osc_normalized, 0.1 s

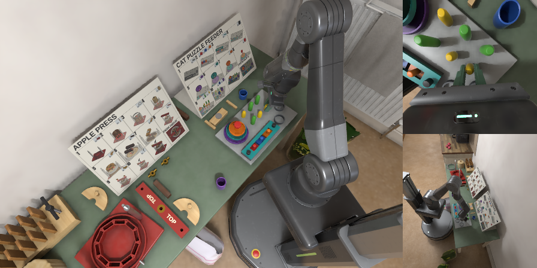R 462 -66 39, 8 18 -98, 91 -42 -1, 19. Base. Camera -38 448 1068, 43 -15 -89, -39 -92 -3

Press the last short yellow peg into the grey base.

[-0.002, 0.001, 0.002, 0.000, 0.000, 0.000, 0.38, 0.000, 0.000, 0.000]
